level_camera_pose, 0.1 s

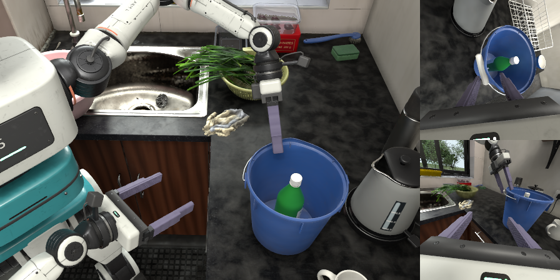R -91 713 500, 70 26 67, 69 0 -72, 104. L 167 684 626, 16 83 -54, -14 -52 -84, 58. Camera 889, 0 73 68, 100 0 0
R477678375570526567569500428104 L542671406516583446486448416058

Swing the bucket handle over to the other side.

L542670405516583446486448416058
